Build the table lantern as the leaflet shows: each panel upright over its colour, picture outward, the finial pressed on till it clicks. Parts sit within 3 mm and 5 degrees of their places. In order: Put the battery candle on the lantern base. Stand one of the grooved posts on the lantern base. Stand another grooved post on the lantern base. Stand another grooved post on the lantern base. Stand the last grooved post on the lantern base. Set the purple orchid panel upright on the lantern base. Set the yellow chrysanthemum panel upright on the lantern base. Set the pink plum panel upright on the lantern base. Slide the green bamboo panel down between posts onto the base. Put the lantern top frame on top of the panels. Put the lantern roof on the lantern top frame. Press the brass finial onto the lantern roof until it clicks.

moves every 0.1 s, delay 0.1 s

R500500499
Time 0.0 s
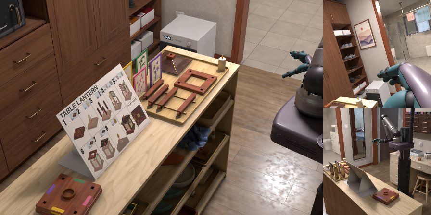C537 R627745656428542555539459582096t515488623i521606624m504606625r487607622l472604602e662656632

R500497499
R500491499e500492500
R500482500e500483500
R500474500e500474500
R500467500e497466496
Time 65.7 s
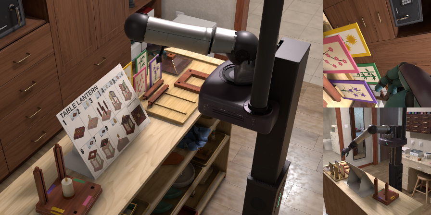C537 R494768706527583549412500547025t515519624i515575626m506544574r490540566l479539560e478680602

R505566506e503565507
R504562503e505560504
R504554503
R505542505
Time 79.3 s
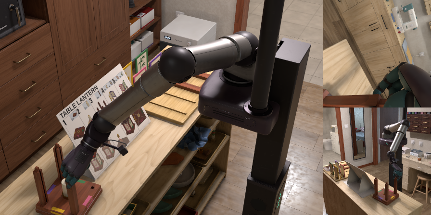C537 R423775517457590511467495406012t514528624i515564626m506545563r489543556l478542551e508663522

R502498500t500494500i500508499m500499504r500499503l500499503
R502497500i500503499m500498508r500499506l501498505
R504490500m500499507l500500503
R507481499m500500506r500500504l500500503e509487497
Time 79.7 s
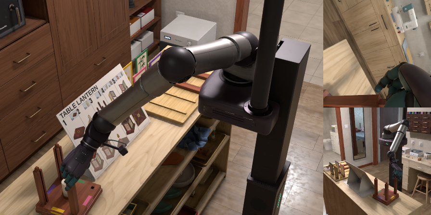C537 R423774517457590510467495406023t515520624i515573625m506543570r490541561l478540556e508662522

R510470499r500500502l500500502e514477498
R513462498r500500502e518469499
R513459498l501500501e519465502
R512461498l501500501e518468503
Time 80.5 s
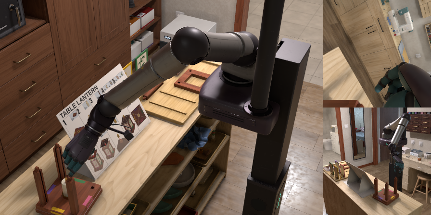C537 R428757516457590510467495406024t515520624i515573625m506544574r490540566l479540559e516648522

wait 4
R501498500
hold
hold
hold
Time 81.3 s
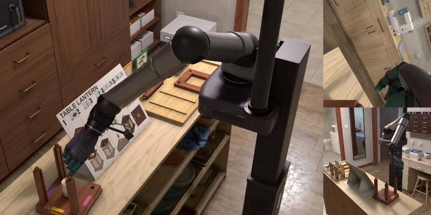C537 R428757516457590510467495406024t515520624i515573625m506544574r490540566l478539559e516648522

hold
Rt515505501i500506501m500500505r500500501
Rt541527493i502535496m498511532r500500517l501499504
Rt551547477i507556484m496554551r497527549l497508529
Rt535562461i508556474m498597529r493579546l488543544
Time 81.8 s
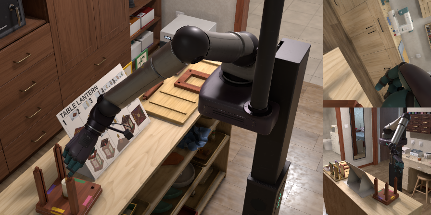C537 R428757516457590510467495406022t545534623i516596625m505547596r490538577l479538562e516648522

Rt498562455i509533478m500596493r493598514l477575525
Rt486540469i506515486r496575483l484571498
Rt488518487i504506493l495543481
Rt495505497m501505495r500511490l500515488
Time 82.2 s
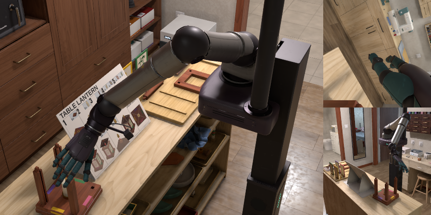C537 R428757516457590510467495406030t561599577i525640600m504648607r483634608l459607598e516648522

R502499503t498501500i500501499l501506494
R504498513m500501499
R506498526501499500500
R509497541502498499500
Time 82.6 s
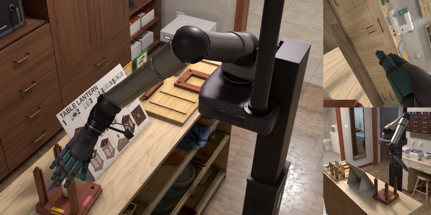C537 R428757518457590511468495406030t556604574i527643597m504653602r482645598l460623585e516647523

R512496553503497497500t501500500e489493514
R514495561505494496500t501500500e486493517
R515496566507492495500e483494520
R515496569510489494500t499500500e482496520
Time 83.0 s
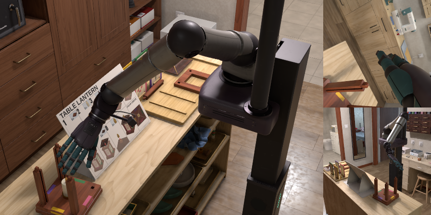C537 R432755535459590512472500404030t557604574i526643597m504653602r483645598l460623585e512645528

R516496570511488492500e482498520
R516495570512486492500e482501519
R516495570513486492500e482503518
R516495570514486493500e483505517
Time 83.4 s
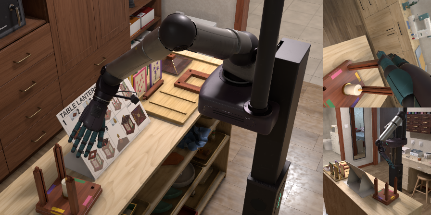C537 R436754557463591518486513402030t556604574i526643597m504653602r483645598l460623585e506644535

R516495570514486494500e483506516
R516496570514486494500
R516496570514486495500
R516496570515487495500
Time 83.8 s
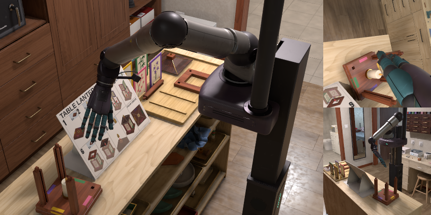C537 R441753580465590526503529404030t556604574i526643597m504653602r483645598l460623585e500646541

R517496570515487496500
R517495569515486497500e484511516
R517496569515486497500e484512517
R517496570515486498500e484513518
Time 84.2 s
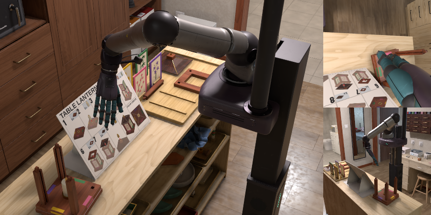C537 R445752600464587534517542411030t556604574i526643597m504653602r483645598l460623585e496648545

R517496570515486498500e484512520
R517496570515486499500e485511521
R517496569515486500500e485511523
R518496569515486501500
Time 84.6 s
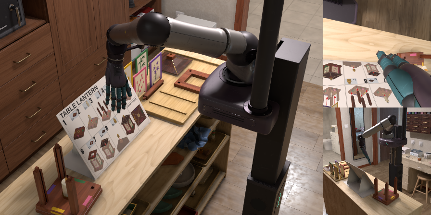C537 R449751623460581542532555423030t556604574i526643597m504653602r483645598l460623585e491652552

R518496569515486501500
R518497570515487501500
R518497570515487502500
R518496570515486503500
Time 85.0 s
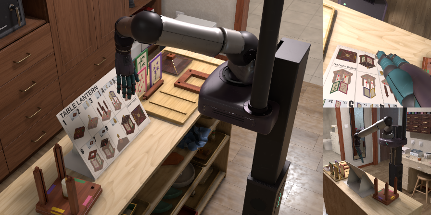C537 R454750646452573548542567439030t556604574i526643597m504653602r483645598l460623585e486654561

R518496570514486504500e489508540
R519497570514486504500
R519497570514486504500
R519497570514487505500
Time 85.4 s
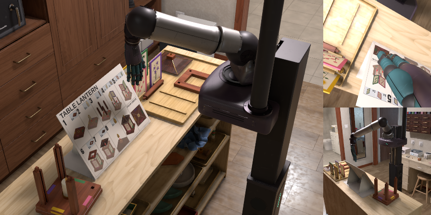C537 R458748669441563550547577458030t556604574i526643597m504653602r483645598l460623585e482657573

R519497570513487505500
R518498570511489505500
R518499569508491504500e502514559
R516500565506494503500
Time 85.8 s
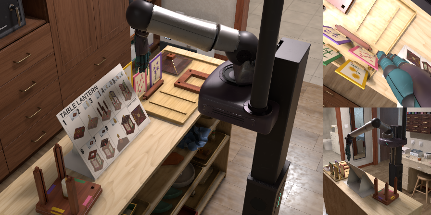C537 R463747695430551549547585478030t556604574i526643597m504653602r483645598l460623585e481659596

R514502557
R511507542502498501500
R508512527
R505511513
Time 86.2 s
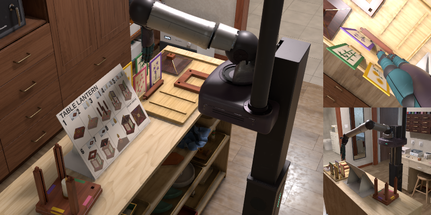C537 R467748711427548548546587483030t556604574i526643597m504653602r483645598l460623585e483663608

hold
hold
hold
hold
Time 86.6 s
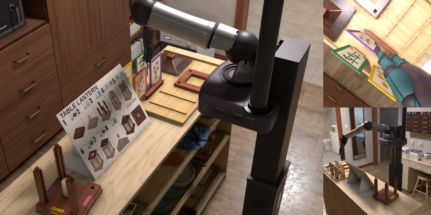C537 R468751715426548548546587484030t556604574i526643597m504653602r483645598l460623585e483666612

hold
hold
R501500499
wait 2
R499510497
R497521495
R494532492
R494537490
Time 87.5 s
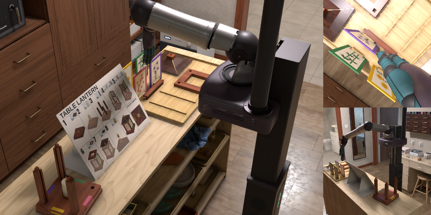C537 R467754714426548548546587484030t556604574i526643597m504653602r483645598l460623585e483667612

R494541488
R494542488
R495543488
R494542488
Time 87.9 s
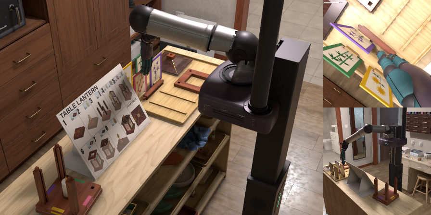C537 R464768710426548548546587484030t556604574i526643597m504653602r483645598l460623585e481676611

R495542488
R494542487
R496541489
R497539491
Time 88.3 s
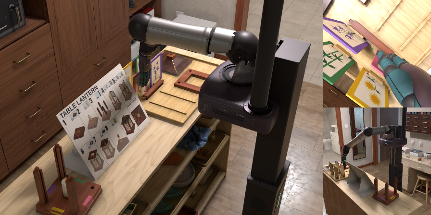C537 R462782706426548548546587484030t556604574i526643597m504653602r483645598l460623585e481684611

R499533495
R501527497
R501516499
hold
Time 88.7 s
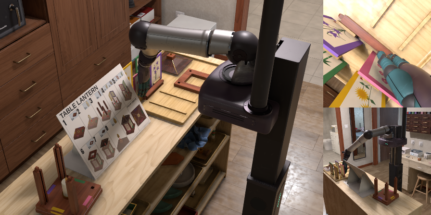C537 R461793705426548548546587484030t556604574i526643597m504653602r483645598l460623585e481690612

hold
hold
hold
R503500504
R506500509
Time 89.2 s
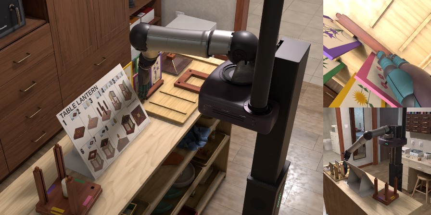C537 R461794705426548548546587484030t556604574i526643597m504653602r483645598l460623585e481691613

R510499515e504507510
R513499520
R515499523
R515499525m501500500
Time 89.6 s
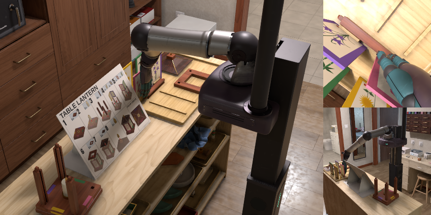C537 R464794710426548548546587484030t556604574i526643597m504653602r483645598l460623585e483693617

R516499525
R515499523
R513499519
R510499515
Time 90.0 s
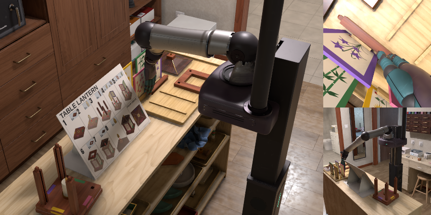C537 R468794717426548548546587484030t556604574i526643597m504653602r483645598l460623585e485694622

R507500509
R504498504
R501493500
R500484498
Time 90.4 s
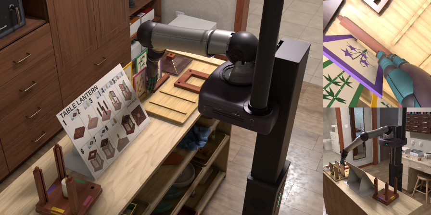C537 R470794720426548548546587484030t556604574i526643597m504653602r483645598l460623585e487695625

R500474498
R500465498
R501456499
R501449500
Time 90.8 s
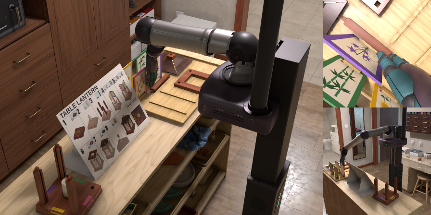C537 R470784720426548548546587484030t556604574i526643597m505653602r483645598l460623585e485688623

R501445501
R501443500
R502444501
R502446500
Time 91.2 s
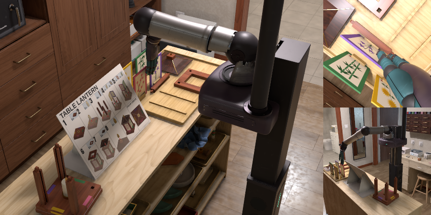C537 R470766720426548548546587484030t556604574i526643597m505653602r483645598l460623585e484676620

R502452501
R502460500
R502473500
hold
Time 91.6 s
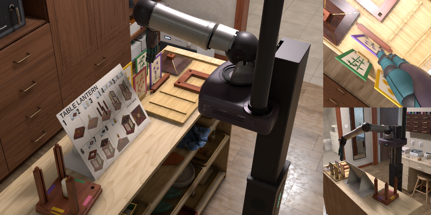C537 R470752720426548548546587484030t556604574i526643597m505653602r483645598l460623585e485668617

hold
hold
hold
hold
Rt510492504i498496505m499492508r500499501
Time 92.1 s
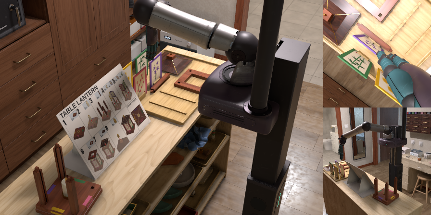C537 R470751720426548548546587484030t556604574i526643597m505653602r483645598l460623585e485668617

Rt523467521i494484515m499457524r501475518l500492507
Rt514438539i491473522m500410510r504430520l505460520
Rt479415545i491473518m502405470r506404485l515426503
Rt441415530i495477512m502439452r506426451l517429469
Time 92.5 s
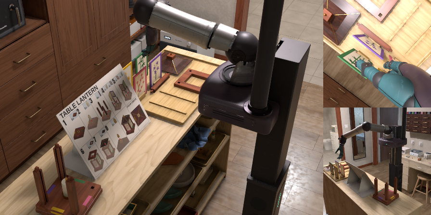C537 R470751720426548548546587484031t571545612i517618618m504563613r487572616l473580603e485668617

Rt447445512r503468452l505459459
Rt468472498l506491471
Rt489490497m500499494r500500493l504500491
Rt495495499l502500496
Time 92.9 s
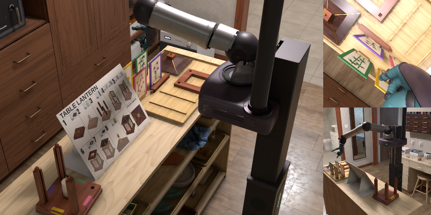C537 R470751720426548548546587484068t518490623i516602625m506543577r490540568l478539561e485668617

hold
hold
R502499500498503501500t499504501i499497500
R504499501496507501500t500515501i499489500
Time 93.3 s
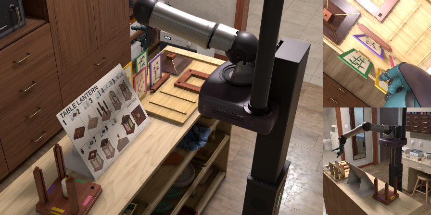C537 R470751720426548548546587484070t515488623i516601625m506543574r490540566l479539559e485668617

R505499501494512502500t500516501
R505499501492515503500t500513500i500493499
R504499500491517504500t500512500i500491499
R504499501490519504500t500514500i500488500
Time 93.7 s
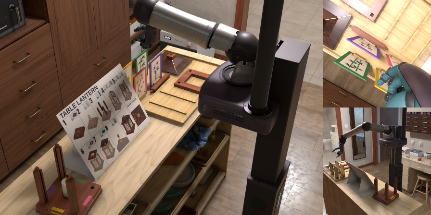C537 R472751721433550555540586470044t515507624i515588625m506543574r490540566l479539559e485667618

R505499501490520504500t500513500i500488500
R505499501490520504500t500503500i500496500
R505499501491520505500t501514498i502486498m501500498r500500498l500500498
R504498501491520505500t500502500i500497500m500501500r501500500l501500500
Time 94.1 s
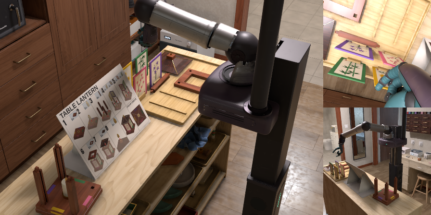C537 R473751722444554563528584453025t515519624i515575625m506543574r490540566l479539559e486667619

R505499500490521505500t500502500i500496500
R504499501490521504500t500496501i499504501m500500501r500500501l500500501
R504499501491520504500
R504499501492518504500
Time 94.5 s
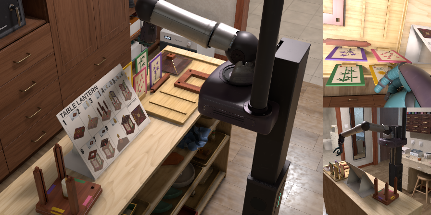C537 R475751723457559568511579439024t515520624i515574625m506543574r490540566l479539559e487667621

R505499501493516504500t500499500
R505498501494513503500
R504499501496509502500
hold
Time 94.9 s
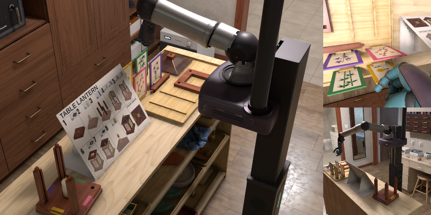C537 R476751723465562570499574433024t515520624i515574626m506543574r490540566l478539560e488667622

hold
hold
hold
B500495500
B499483500
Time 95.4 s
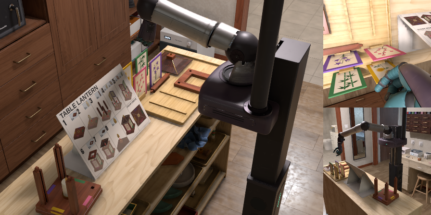C537 R477751723466563570497574433024t515519624i515574626m506543574r490540566l478539560e488667623

B498468500
B498459500
B499460500
B499473500
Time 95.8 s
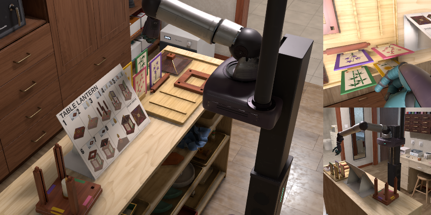C537 R484751735466563570497574433024t515519624i515574626m506543574r490540566l478539560e496667637

hold
hold
hold
hold
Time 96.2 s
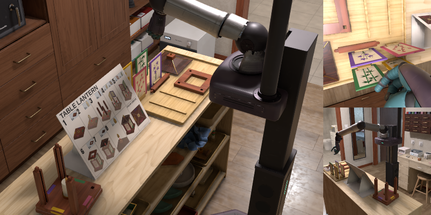C537 R486751739466563570497574433024t515519624i515574626m506543574r490540566l478539560e497667638

hold
hold
hold
hold
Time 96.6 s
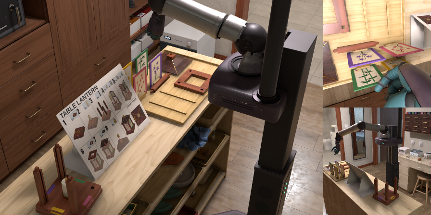C537 R486751739466563570497574433024t515519624i515574626m506543574r490540566l478539560e497667638

R503506500499503501500
R506513502497507502500
R508518503494513503500
R507517504493517504500
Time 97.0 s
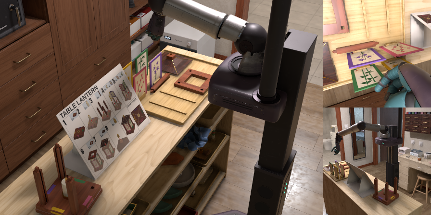C537 R487753739468563570494573432024t515519624i515574626m506543574r490540566l478539560e497668639

R506515503492520505500
R506514502491521505500
R505513502491522505500
R505513502491523506500
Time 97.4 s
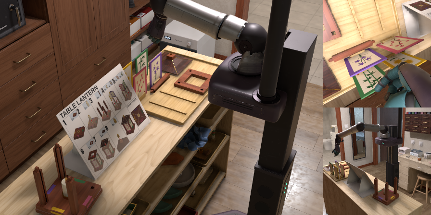C537 R489759740479568570477566429024t515519624i515574626m506543574r490540566l478539560e499671643

R505513503491523506500
R505513503491523506500
R505512503491523506500
R505512503491523506500
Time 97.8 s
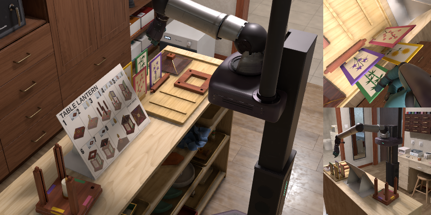C537 R491764741494575565452555432024t515519624i515574626m506543574r490540566l478539560e501674648

R505512503492523506500
R506512503492523507500
R506512503492523507500
R506512503491522507500
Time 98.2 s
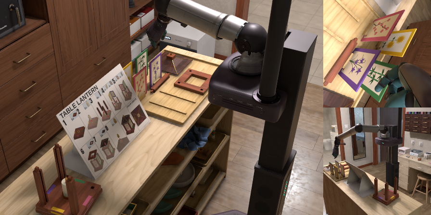C537 R493768742505581558432545442024t515519624i515574626m506543574r490540566l478539560e503676652

R505512503491522507500
R505512504492522507500
R506512503492523507500
R506512503492523507500
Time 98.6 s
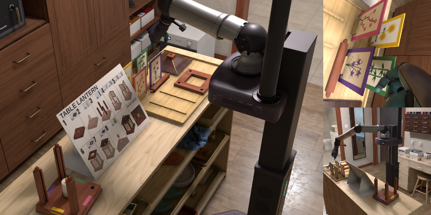C537 R494772743511587548418536455024t515519624i515574626m506543574r490540566l478539560e505678655

R506512503492523508500
R506512504492523508500
R506512504492522508500
R506512504492522508500
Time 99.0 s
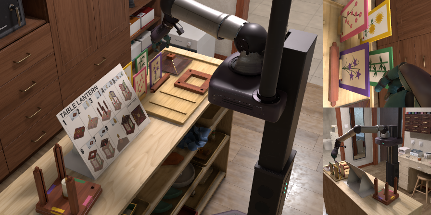C537 R496777744516593535405524479024t515519624i515574626m506543574r490540566l478539560e509680659

R506512503492522508500
R506512503492523508500
R507512503492523508500
R506512503492522509500
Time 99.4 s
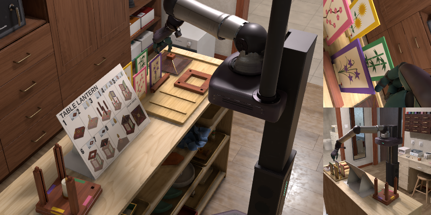C537 R498782745515597522401515501025t515519624i515574626m506543574r490540566l478539560e512682662

R507512503492522509500
R506512503492522509500
R507513502492522509500
R507514503493522509500
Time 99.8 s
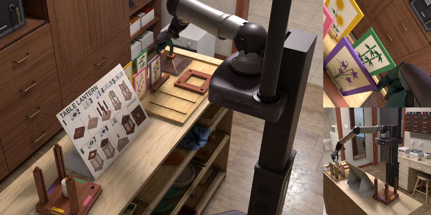C537 R500786746509599509403506525025t515519624i515574626m506543574r490540566l478539560e515684665

R508519503494519508500
R509524503495516507500
R507528502496510505500
R505528501
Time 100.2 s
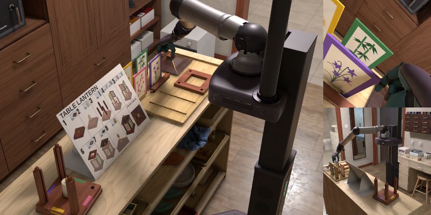C537 R501791747502600502410501543025t515519624i515574626m506543574r490540566l478539560e517687667

R502520500
hold
hold
hold
